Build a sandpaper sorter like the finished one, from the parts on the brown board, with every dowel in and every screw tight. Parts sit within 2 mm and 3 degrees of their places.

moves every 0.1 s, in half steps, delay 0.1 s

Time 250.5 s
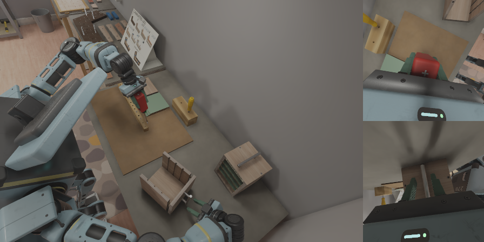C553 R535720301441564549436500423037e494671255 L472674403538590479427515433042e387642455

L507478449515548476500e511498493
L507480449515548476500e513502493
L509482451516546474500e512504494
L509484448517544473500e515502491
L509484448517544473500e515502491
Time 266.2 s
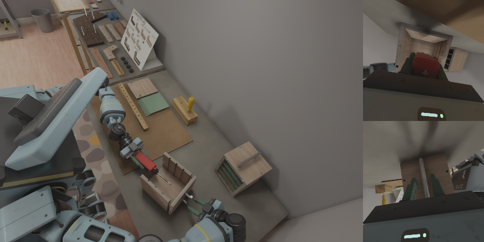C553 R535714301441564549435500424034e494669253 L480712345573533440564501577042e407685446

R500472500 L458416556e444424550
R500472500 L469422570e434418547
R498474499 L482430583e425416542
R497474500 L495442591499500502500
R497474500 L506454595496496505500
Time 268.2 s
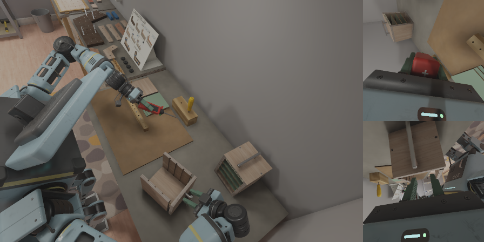C553 R527689303441564549436500424034e489658245 L482684406577557472460578548042e374646462

R475496508 L510494544470458522500e503484493
R476498511 L510494544470458522500
R476498511 L509494543468456520500
R476498511 L509494543469456519500
R477498510 L510492544472456519500
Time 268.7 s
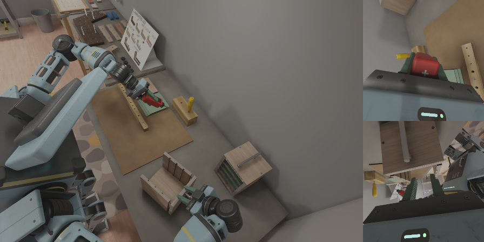C553 R520688306441564549436499423034e487658241 L485682418572567484432573502042e375643461

R477500510 L510492544473454517500
R477500512 L509492543472452516500e514504496
R483500517 L509492543472452516500e514504496
R492500522 L509494543472452516500e518496491
R497500526 L509492543473452514500e517488488
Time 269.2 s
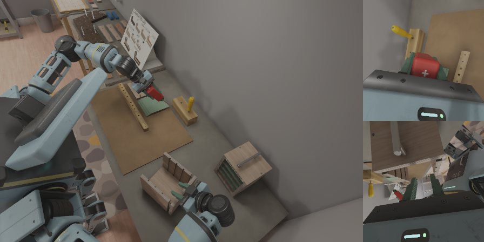C553 R515687310441564549436500423034e485659238 L487681430565576495431555453042e379643459

R497500526 L509494543474450513500e519488487
R495500525 L508492545477450512500e520486485
R495500525 L509492543477450512500e524488483
R495500525 L509490543477448510500e525492485
R497500526e507506513 L507494542478448511500e525490482
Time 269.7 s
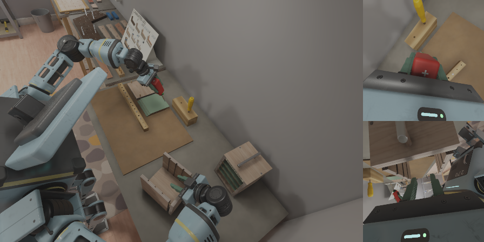C553 R514687317441564549436499423034e487658241 L490679442555584504457532415042e384640456

R501500527 L507492542480448509500e529490480
R505500525 L509490543480448509500e530492478
R505498525 L507492542480446509500e532494477
R505500525 L506492543482446509500e534494474
R505500525 L507492542484446507500
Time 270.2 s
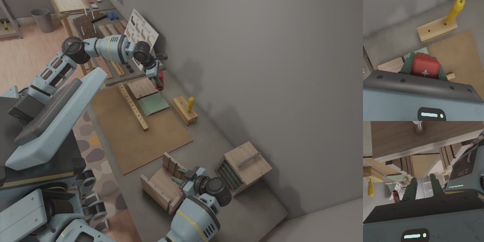C553 R515687324441564549436499423034e489658246 L492678453542590511503511401042e391638450

R506500528 L507492542485446506500
R507500526 L507492542487444507500
R504500524 L507492539487448507500
R503500515 L505494522492468504500
hold
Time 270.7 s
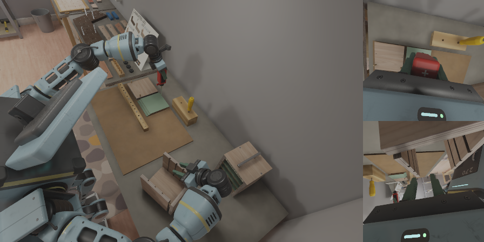C553 R517687331440564549436499423034e492657252 L495676464529594515549499413042e403639441

L499496502
hold
hold
B504496500
B509489500
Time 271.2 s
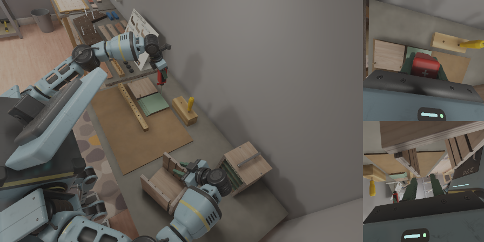C553 R517687331441564549436500423034e492657253 L495676465529594516551499414042e405640440

B515481500
B521474501
B525470501
B526468501
B525469501
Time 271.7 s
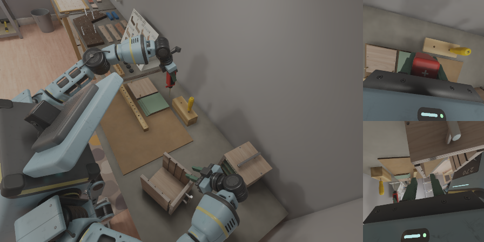C553 R532688326441564549436500423034e505657248 L510676459529594516551499414042e418640436

B523471501
B520476500
B515482500
B508490501
hold
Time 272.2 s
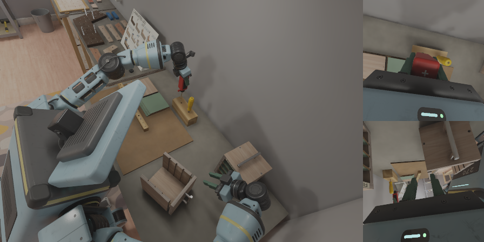C553 R549688321440564549436499423034e523657242 L526676454528594516551499414042e435640430

hold
hold
hold
hold
hold
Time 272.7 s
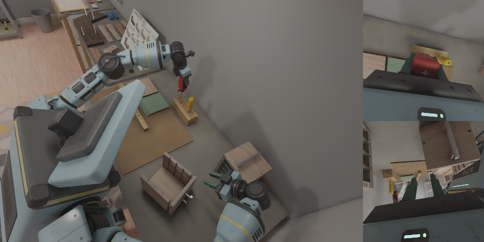C553 R548688321440564549437500423034e524657242 L525676454529594516551499414042e435640429

hold
L501498498
L505498497
hold
hold
hold
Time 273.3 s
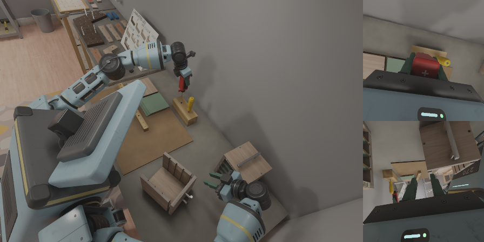C553 R548687321440564549437500423034e524657242 L526676454529594516551499414042e437640429

hold
hold
L501506498
L501514496501500498500
L500514497
L500508500
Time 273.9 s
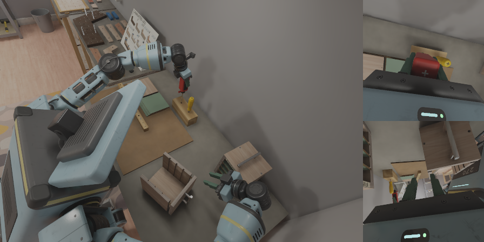C553 R548688321440564549437500423034e524657242 L527678453529594517551499414042e436641429

L500508500
L500508500
L500508500
L498506499
hold
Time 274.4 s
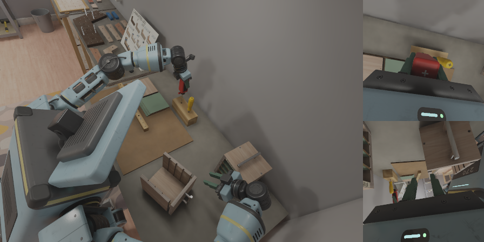C553 R548687321440564549437500423034e524657242 L527681454530594517551499414042e435642431

L498500499
hold
hold
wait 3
L496500499
hold
